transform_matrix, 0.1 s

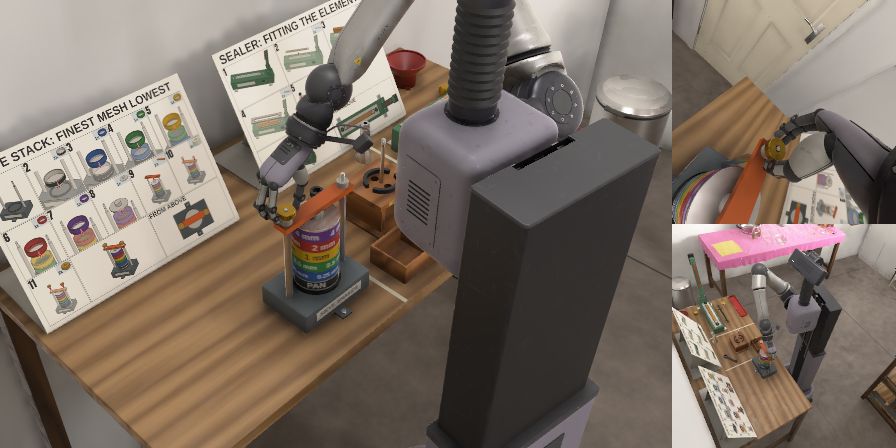R 282 134 232, 0 0 -100, -3 100 0, 30, tips 11 17 104, 21 60 105, 6 60 105, -8 36 47. Base. Camera -546 670 1054, 60 -46 -65, -61 -80 1
matrix: -0.999 -0.033 0.001 0.282 -0.033 0.999 0.002 0.134 -0.001 0.002 -1.000 0.232; gripper: 0.030; thumb: 0.011 0.017 0.104; index: 0.021 0.060 0.105; middle: 0.006 0.060 0.105; ring: -0.008 0.036 0.047
base: 0.000 0.000 0.000

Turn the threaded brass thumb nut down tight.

matrix: -1.000 -0.020 0.003 0.282 -0.020 1.000 0.005 0.134 -0.003 0.005 -1.000 0.231; gripper: 0.036; thumb: 0.012 0.014 0.104; index: 0.021 0.062 0.105; middle: 0.006 0.063 0.105; ring: -0.008 0.034 0.051
